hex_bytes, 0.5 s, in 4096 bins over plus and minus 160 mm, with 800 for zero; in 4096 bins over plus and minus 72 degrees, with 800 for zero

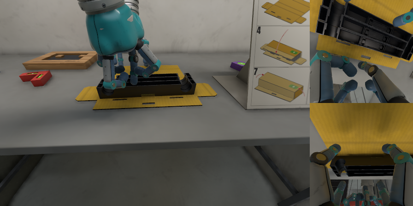R -70 119 371, 4 91 -42, 75 -31 -59, 104, tips 0 -59 123, 59 0 123, 0 59 123, -59 0 123. L -47 114 236, 16 96 23, 33 -27 90, 6, tips 0 0 123, 19 0 91, 0 -20 91, -19 0 91. Base. Head -21 36. Camera 184, 0 59 80, 100 0 0

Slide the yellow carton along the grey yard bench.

8008008008008008002BF8008008008008008008008008008008008006FE8768AB7E48137FDF3E800800800800800800800800800800800800800800800800800
